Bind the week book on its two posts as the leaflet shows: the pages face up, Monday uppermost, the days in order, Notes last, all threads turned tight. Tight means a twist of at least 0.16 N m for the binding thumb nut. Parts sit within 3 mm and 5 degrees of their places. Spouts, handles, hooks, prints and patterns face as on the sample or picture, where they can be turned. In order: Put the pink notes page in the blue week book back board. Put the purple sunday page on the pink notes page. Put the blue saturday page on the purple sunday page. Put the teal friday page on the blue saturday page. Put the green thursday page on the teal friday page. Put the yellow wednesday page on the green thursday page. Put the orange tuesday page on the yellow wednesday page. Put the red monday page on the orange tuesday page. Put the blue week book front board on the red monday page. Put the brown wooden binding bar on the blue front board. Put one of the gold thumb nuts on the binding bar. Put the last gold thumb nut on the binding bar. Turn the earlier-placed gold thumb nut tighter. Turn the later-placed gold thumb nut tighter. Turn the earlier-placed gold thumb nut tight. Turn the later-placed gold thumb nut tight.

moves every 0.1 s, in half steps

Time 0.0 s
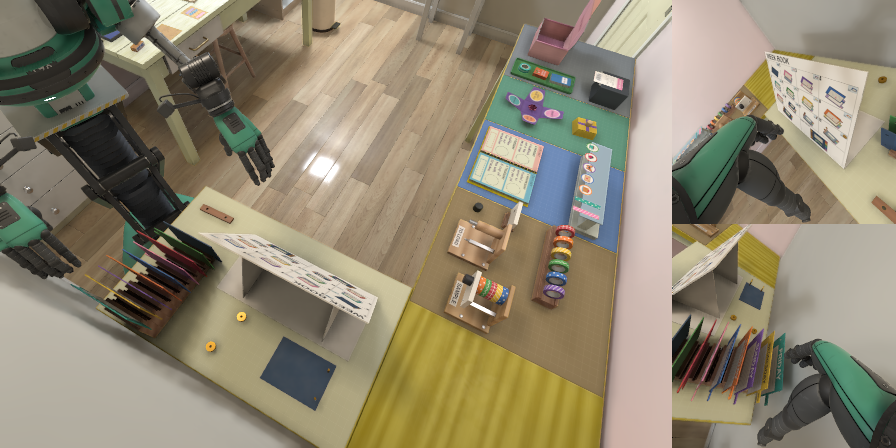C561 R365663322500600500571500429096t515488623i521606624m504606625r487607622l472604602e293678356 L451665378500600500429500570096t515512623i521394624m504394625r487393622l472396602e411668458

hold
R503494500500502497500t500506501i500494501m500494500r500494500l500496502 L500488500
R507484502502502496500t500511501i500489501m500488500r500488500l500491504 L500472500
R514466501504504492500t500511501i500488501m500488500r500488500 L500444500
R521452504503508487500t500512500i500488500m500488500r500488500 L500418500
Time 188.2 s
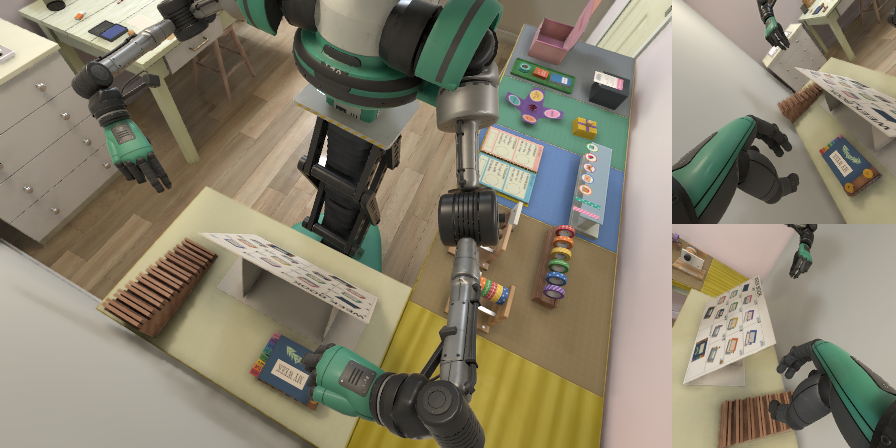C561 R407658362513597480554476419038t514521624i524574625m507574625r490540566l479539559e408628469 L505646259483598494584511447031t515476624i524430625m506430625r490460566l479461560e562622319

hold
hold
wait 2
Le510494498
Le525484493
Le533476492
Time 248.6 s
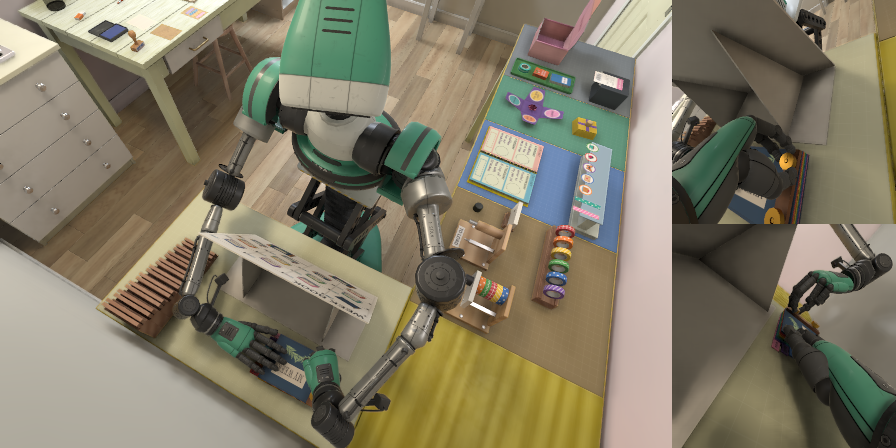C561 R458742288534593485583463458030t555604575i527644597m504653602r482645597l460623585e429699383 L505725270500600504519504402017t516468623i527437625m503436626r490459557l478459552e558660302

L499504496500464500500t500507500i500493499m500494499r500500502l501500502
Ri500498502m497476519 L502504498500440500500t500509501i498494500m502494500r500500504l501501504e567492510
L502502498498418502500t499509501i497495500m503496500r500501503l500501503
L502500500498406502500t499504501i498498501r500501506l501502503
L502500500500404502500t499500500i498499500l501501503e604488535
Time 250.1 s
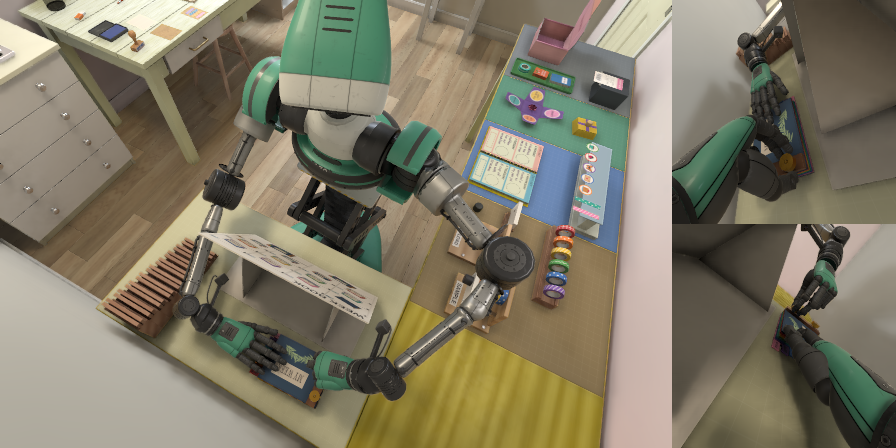C561 R458742288534593485583462458030t555604575i527644597m504654602r482645597l460623585e430699383 L506725271496600500597504476023t515473624i524435625m506435625r490460566l479461560e592657313

Rr501490511 Lt500497500i500505500m500505500
Rr500491510 Lt500497500i500502500m501500500
Ri501498503r500490510 L499504496500508500500t500497501i500499500
L499504494500532500500t500493498i499505499m500505498
L499504492502558498500t502478492i498514496m499514495r500499498l500500498
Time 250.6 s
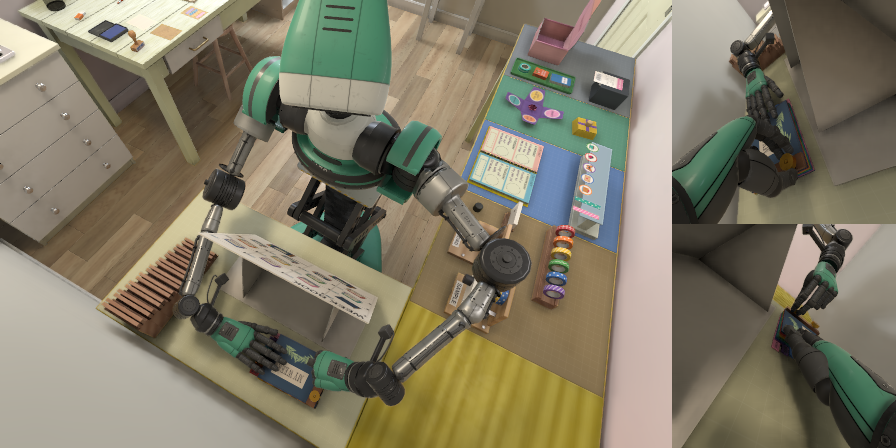C561 R458742288534593485583463458030t555604575i527644597m504653602r482645598l460623585e430699383 L506725270496600500593504462018t516469624i524436626m506436625r490460566l479461559e590657312

Ri500499501 L499506492502570498500t504466483i497522491m499521490r500500497e430502466
Ri500498502 L499504494502570500500t503464482i496523491m499521490l501500497e427500469
L499504496502566500500t501464482i495523491r500500497
Ri500498501 L499504496502562498500r500500497l501499498
Ri500498502m497476519 L499504496500556498500t497465482i497524490m501516492l500500498
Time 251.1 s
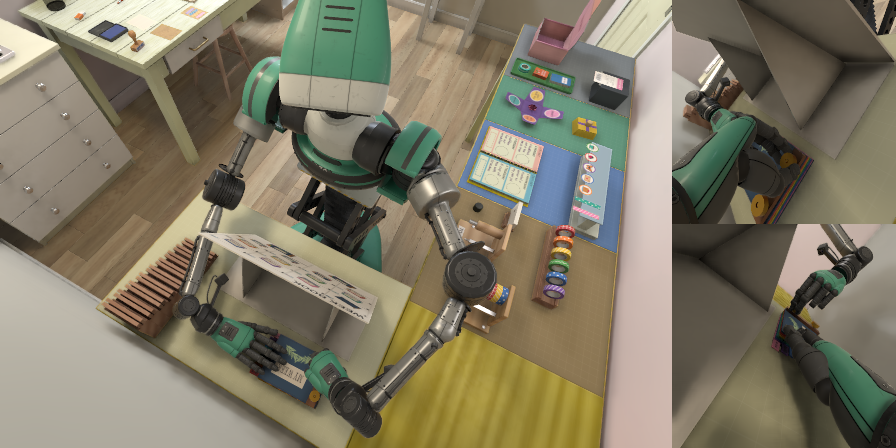C561 R458742288534593485583462458030t555604575i527643597m504654602r482645597l460623585e430699383 L505725270498600503556503417012t523465623i521436626m503442624r491460561l479460556e573658305

L499504496500544498500i499526489r500500497l500500498
Ri500497503r501490510 L501504496500526498500t493466483l500500498
Ri500497503 Lt490466482i498526489m500513493r500499497l500499498
Rr500490510 L502502498500500500500t487464481i496524490m500506497l500499498
Lt486464481i496527488m500504498r499499498l500499498
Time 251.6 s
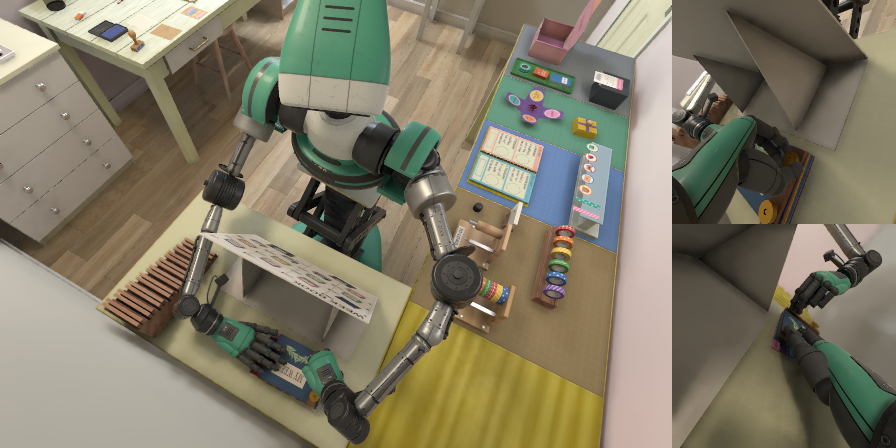C561 R458742287534593485583463458030t555604575i527643597m505653602r483645597l460623585e430699383 L504725270497600503544504410009t527465623i523435626m505447622r491459557l479459552e566659303

Lt486465482r499499499
Ri499497504r500490510 Lt485466482i498528488l500499499
Lt484466481i502530487m501505498r500498499
Lt489469485i503528488m501504498r500499499
Ri500497503 L506502497502490498500t495487496i501511497m500502499
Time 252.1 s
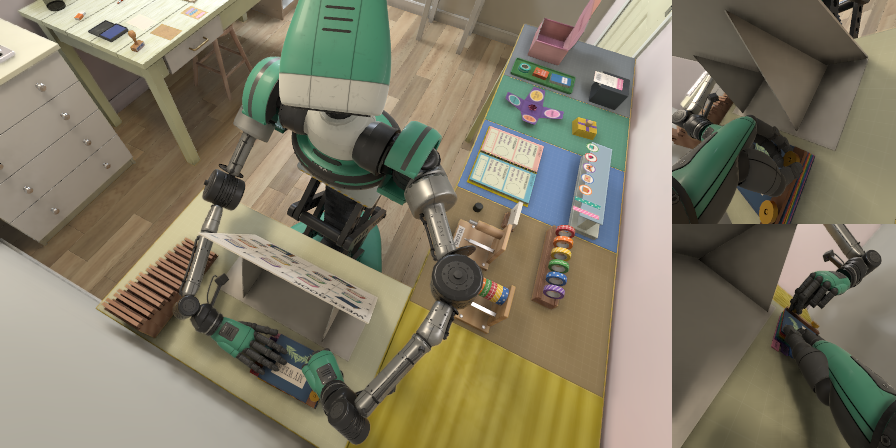C561 R458742288535593485583462458030t555604575i527643597m505653602r483645597l460623585e430699383 L504725270497600503544504410011t526466623i523435626m505447622r490458556l478458551e566660303

L511504496502480498500t500499500i494500500m499500500r500501501l500501500
L512504498502474498500t500500499i493499500m499500500r500501501
L509504496502470498500t501501499i497499499m500500499
L507504497502450498500t501501499i499499499m501500499
Ri499498503r499490510 L508504499500424498500t499505500i499496499m501496499r500500501l501500501e584490527
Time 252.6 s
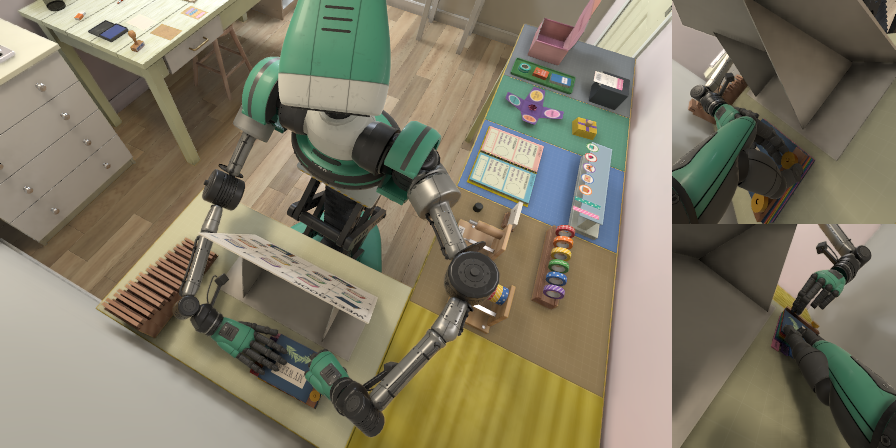C561 R458742287534593485583462458030t555604575i527643597m505653602r483645597l460623585e430699383 L505725270497600502570504429017t526468623i517432626m504441623r490459557l478459551e574660305

L506502501500406500500t494508502i501493500m501490501r500501502l500500503e599488536
L504502501500404502500t492507502i504495500m501489502r500501506l500501503
Ri500498502 L500502502500432502500t492504501i505499500m502490502r500501504l501502506
Rr500490510 L498500498500468502500t495502500i504503500m502493501r500500503
Lt497501500i503504500m502499500r500500502l501501504
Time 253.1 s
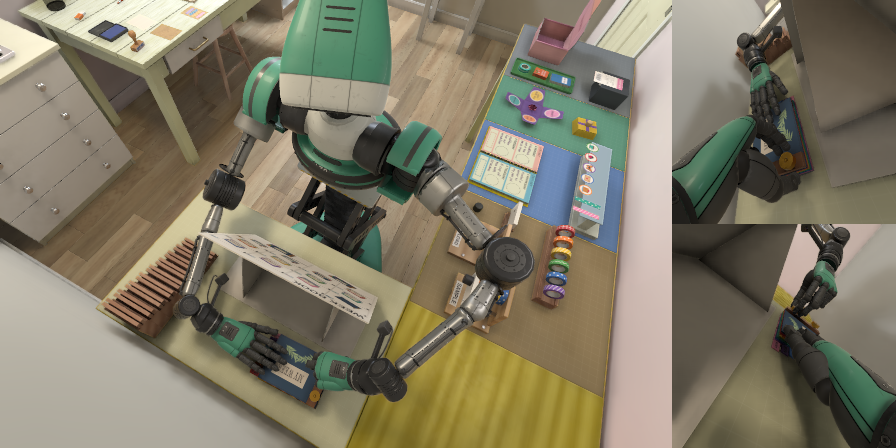C561 R458742288534593485583463458030t555604575i526643597m504653602r482645598l460623585e430699383 L506725270496600500597504476033t517476624i522428626m506427625r490460562l479461558e592658313

Ri500498502 Lt498501500i502503500m501502500r500500502
Lm500503500r500500502
Rm497477520 Lt499500500i501500500r500500502
Lt499496500i501505500m500504500r500500502
L498502500t499495500m500505500
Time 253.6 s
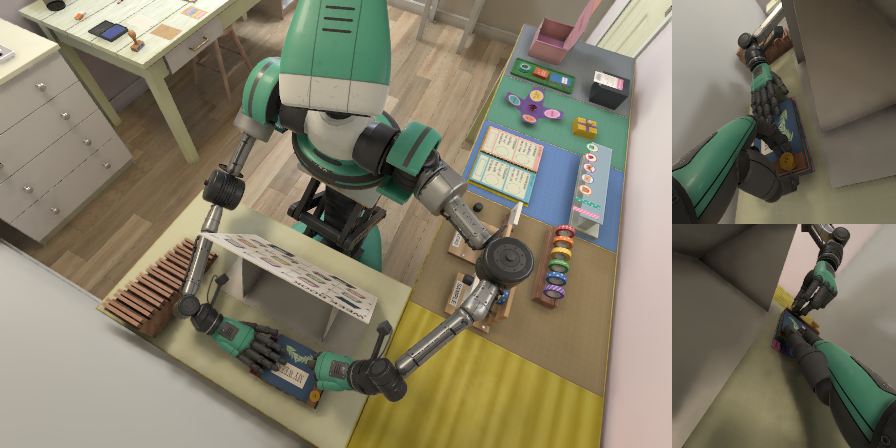C561 R458742288534593485583463458030t555604575i527643597m504654602r482645597l460623585e430699383 L506725270496600500597504476028t515475624i524433626m506432625r490460565l479461559e592658313

Lt500495500i500506500m500505500
L498502500t500495500i500506500m500505500
Rm497477519 Lt500496500i500506500m499500500
Rr501490510 Lt500496500i500501500m500499500
L499504496500508500500t500497499i499503499m500503499
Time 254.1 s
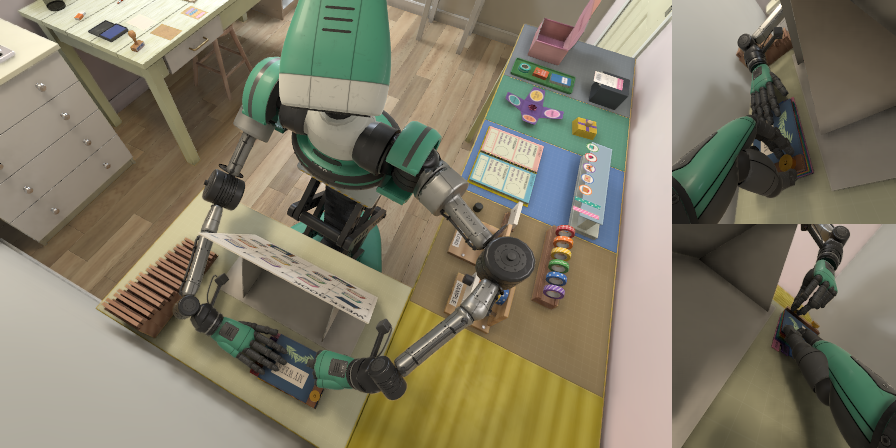C561 R458742288534593485583463458030t555604575i527644597m504654602r482645597l460623585e430699383 L506724271496600500597504476019t515469625i524437626m506434626r490460566l479461559e593658313

L499504494500528500500t501485495i498510497m500510497r500500498l500499499
L499504494500544500500t502476491i498515495m500514495r500500497l501500497
L499504494502552500500e450498475
Ri500497503 L499504494502546500500t500475490i497516494m499513495r500500497l501500497
L499502494502528500500t499473488i496516494m499514494r500500497
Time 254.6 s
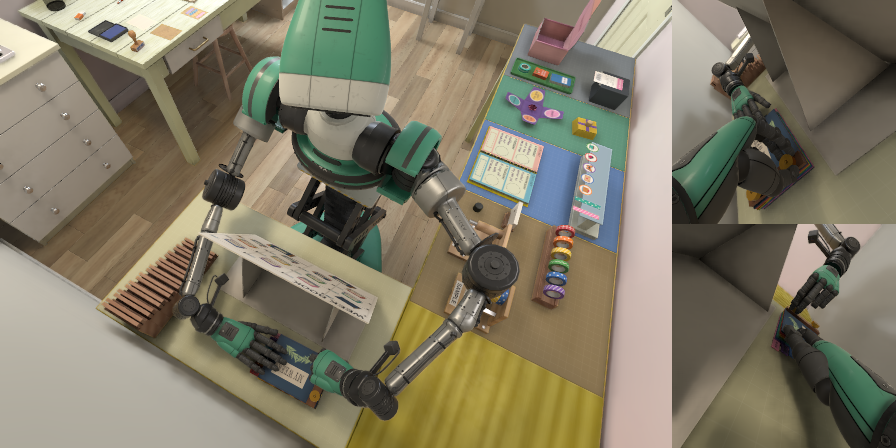C561 R458742288534593485583463458030t555604575i527643597m504654602r482645597l460623585e430699383 L506725271496600502582504443013t520466624i524439626m505437625r490460562l479461556e584658309

Lt497470486i496518493m500515493l500500498
Li497518492r500500497l500500498
Lt496471486l500500498
Rr500489509 L499502496500506498500r500499497l500499498
Rm497477518 L499502496500518498500
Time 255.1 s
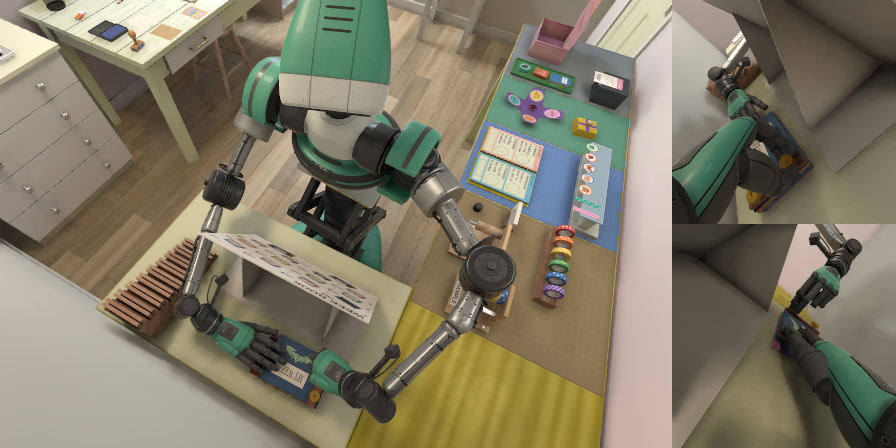C561 R458742288534593485583462458030t555604575i527643597m504654602r482645597l460623585e430699383 L506725271496600502581504441013t521466623i524440625m506437625r491460559l479461553e582658308

L499502496500526500500t494471486i496517493l500499499
Ri500497503r500488510 L499502496500524500500r499499499l500499499
Ri500497504r500489510 L499502496500518500500
Rm497477519r500490510 Lt492472487r499499499l500499499
Rm497476519r501489511
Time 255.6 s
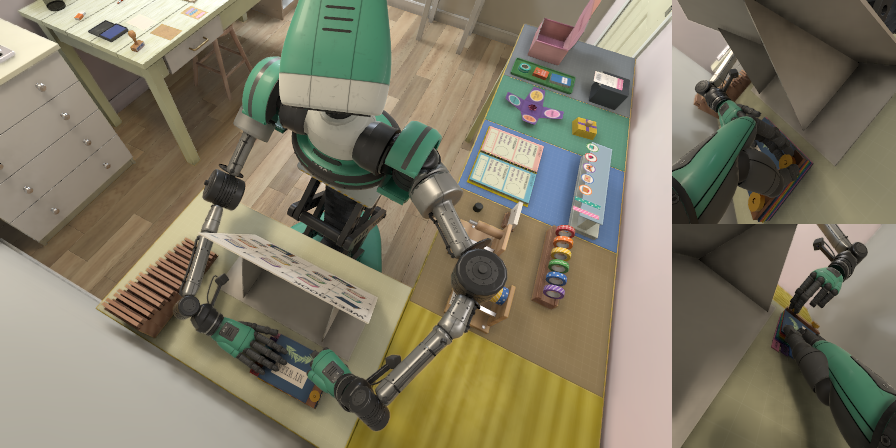C561 R458742287534593485583463458029t555604575i527643597m504653602r482644597l460623585e430699383 L506725271496600502570504429013t521466623i523439625m506437625r490459557l478459552e578659306

Ri500497503
Rr501489511 Lt491471486r500498499
L499502494500506500500
Rm497476519r501489511 L499504494500518498500
Ri501498502m497476520 L499504494502526498500t490472486
Rr501490511 L497502494502526500500
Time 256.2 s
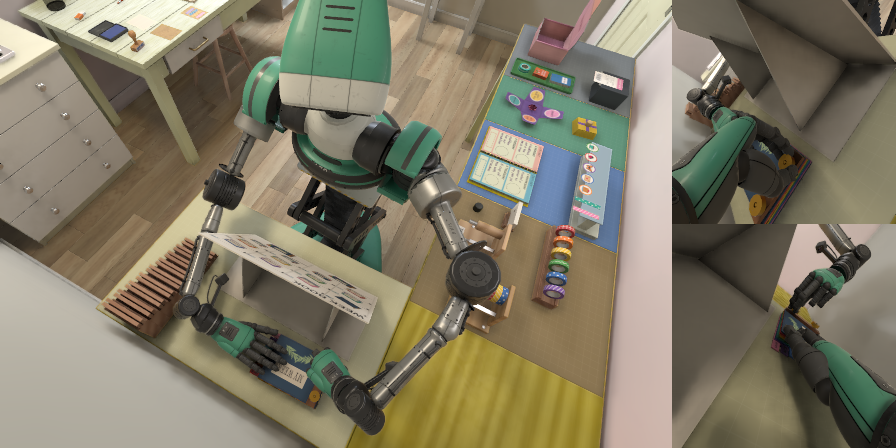C561 R458742288534593485583463458029t555604575i527643597m504653602r482644598l460623585e430699383 L506725271497600502563503422013t519466623i523439625m506436625r490457556l478459551e575659305

Rr501490510 L497502494500518500500
Rm497477519 L497504494500510500500
Ri500498503r500491509
Rr500490510 Lt490472486i498517493
hold
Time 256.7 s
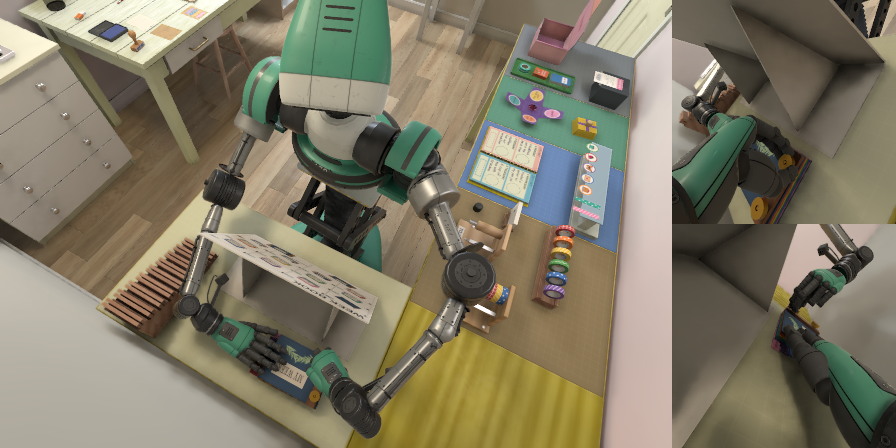C561 R458742288534593485583463458030t555604575i527644597m504653602r482645597l460623585e430699383 L506725270497600503557504418013t518466623i524440625m506436625r490457556l478459551e572660305

Ri500498502 L497502496500496500500t495483494i498510497m500510496
L497502496500484500500t499497499i499501500m500502499
L497502496500476500500t500501500i499498500m500499500e523492506
L499502496502478500500t500501500i499498500m500498500
Rm498477520 L497502496502478500500t500502500i499498500m500498500
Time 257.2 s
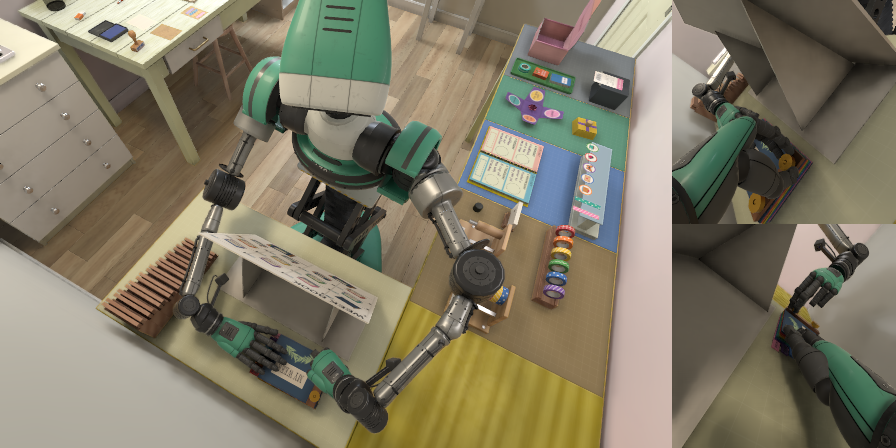C561 R458742288534593485583463458030t555604575i527643597m504653602r482645598l460623585e430699383 L506725270497600502569504427018t518468624i524437626m506434625r490457556l478459551e576659306

L498504498500468500500t500502500i499498500m500498500
L500504498500448500500t499507500i499493500m500494500r500502502l500501501
Rm497477519r500490510 L502502500500422500500t497508500m500496500r500501504l500501503
L500500500500418502500t497505501i500496500m500498500r500502507l501503504e577490538
L498500500500448502500l501501505
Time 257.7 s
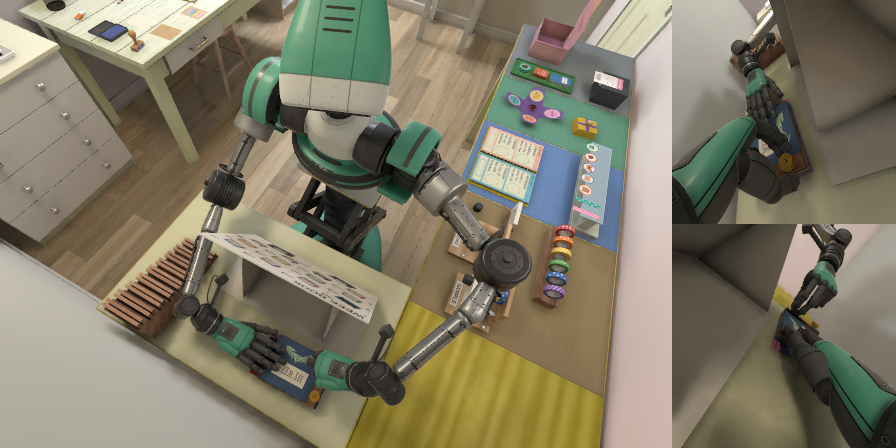C561 R458742288534593485583462458030t555604575i527644597m504654602r482645597l460623585e430699383 L506725271496600500595504468032t516476624i523430626m506429625r490458560l478460554e591658312

Lr500500504
Lr500500502l500500503
Lr500500502
L499496496500500500500t499501500l500500502
L499482496r500500502
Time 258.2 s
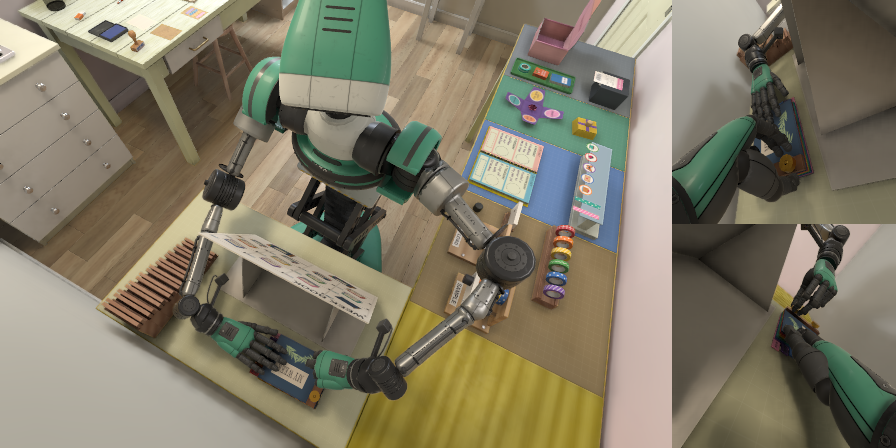C561 R458742288534593485583462458030t555604575i527644597m504654602r482645597l460623585e430699383 L506724271496600500597504476031t515476625i523430626m506430625r490459565l478461558e593657313

Rm498477519 L496472491500504500500r500501501
Rr500489510 L491478473498516500500r500501501
L483490454496526503500
L477496443497534505500
L473498444497538507500
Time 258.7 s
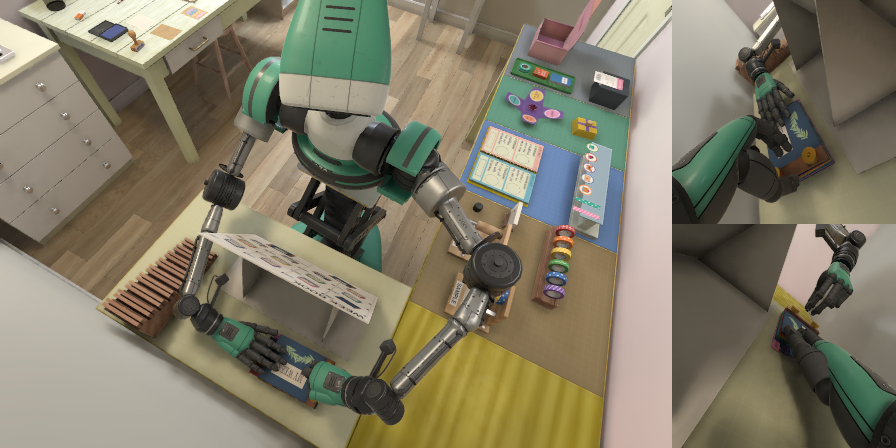C561 R458742287534593485583463458030t555604575i527644597m504653602r482645597l460623585e430699383 L503719264493600498592505461032t515477625i523430626m506430625r490460566l478461559e585657309

L472500448498538509500
L474500458498532511500i500499500e425508478
L480500469498524509500
Rm497476519 L488500480497514505500
L494504489498506502500
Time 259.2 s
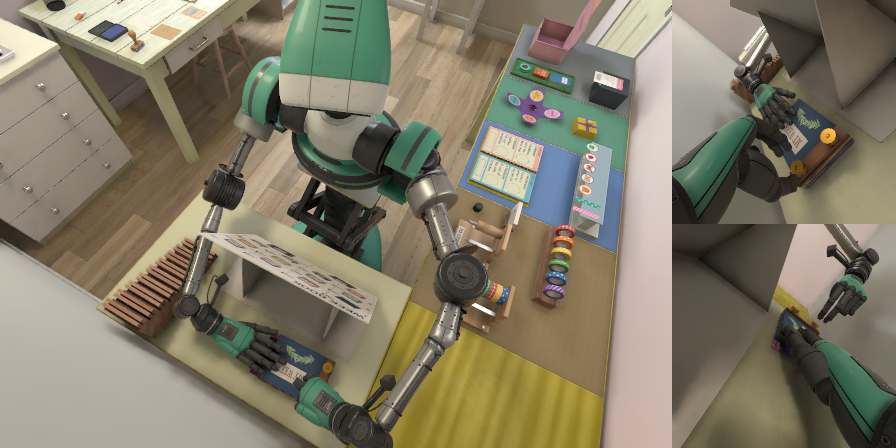C561 R458742287534593485583462458030t555604575i527644597m504653602r482645597l460623585e430699383 L498718255486599498578510439033t515477625i523429626m506430625r490460566l478461559e568659304

hold
L499504496
hold
L499506496
Ri499497503 L497516496502500500500
L497524496
